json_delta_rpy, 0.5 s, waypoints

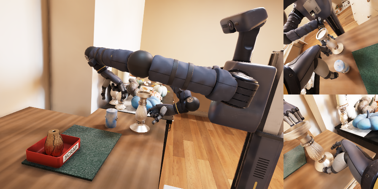R 402 91 58, 51 63 -59, 78 -63 -1, 51, tips 15 2 124, 15 92 125, 6 44 74, -10 41 65, -21 39 60. L 571 179 149, -1 0 -100, 90 45 -1, 72, tips 14 -3 124, 24 -90 125, 6 -91 125, -10 -41 66, -22 -39 60. Camera 154 874 397, 35 -90 -26, -91 -39 11

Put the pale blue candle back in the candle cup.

{"right": {"position": {"x": -0.5, "y": -0.2, "z": 0.0}, "thumb": {"thumb_x": 0.2, "thumb_y": 0.3, "thumb_z": 0.0}, "index": {"index_x": 0.7, "index_y": 0.7, "index_z": 0.0}, "middle": {"middle_x": 0.0, "middle_y": 0.1, "middle_z": -0.4}, "ring": {"ring_x": 0.0, "ring_y": -1.0, "ring_z": 1.0}, "little": {"little_x": 0.3, "little_y": 0.1, "little_z": 0.1}}, "left": {"position": {"x": 2.6, "y": 1.6, "z": -28.7}, "rotation": {"roll": 0.2, "pitch": -0.3, "yaw": 2.6}, "thumb": {"thumb_x": 1.0, "thumb_y": 0.0, "thumb_z": 0.0}, "index": {"index_x": 0.1, "index_y": -0.1, "index_z": 0.0}, "middle": {"middle_x": 0.0, "middle_y": 0.3, "middle_z": 0.0}, "ring": {"ring_x": 0.0, "ring_y": 0.0, "ring_z": 0.2}, "little": {"little_x": 0.7, "little_y": -0.1, "little_z": -0.7}}}
